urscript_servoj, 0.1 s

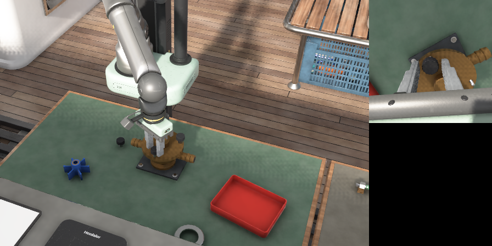R joints -12 37 31 86 -20 63 -109, 524 307 116, 0 0 -100, -42 -91 0, 35. Torso joints 343. Camera 1408 740 1081, -70 -27 -66, -37 93 1
servoj([-0.2015, 0.6373, 0.5443, 1.4976, -0.3523, 1.1052, -1.8941])
rq_move(174)
set_torso([0.343])

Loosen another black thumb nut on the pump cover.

servoj([-0.2699, 0.6170, 0.4375, 1.4987, -0.2806, 1.0883, -1.4735])
